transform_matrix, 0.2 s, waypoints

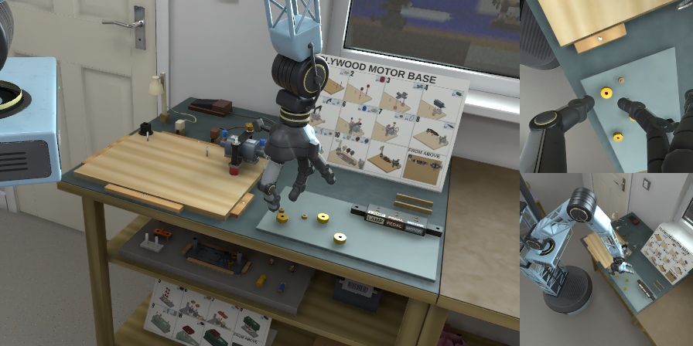R 606 50 66, 0 0 -100, 89 45 1, 39, tips 0 -32 176, 30 124 157, 0 30 178, -30 125 157. Base. Camera 206 -774 615, 33 81 -48, 94 -33 8
matrix: -0.447 0.894 0.005 0.606 0.894 0.447 0.003 0.050 0.001 0.006 -1.000 0.066; gripper: 0.039; thumb: 0.000 -0.032 0.176; index: 0.030 0.124 0.157; middle: 0.000 0.030 0.178; ring: -0.030 0.125 0.157
base: 0.000 0.000 0.000

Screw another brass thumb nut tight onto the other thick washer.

matrix: -0.440 0.898 0.004 0.606 0.898 0.440 0.001 0.051 -0.001 0.004 -1.000 0.058; gripper: 0.038; thumb: 0.000 -0.033 0.176; middle: 0.000 0.029 0.178; ring: -0.030 0.124 0.158
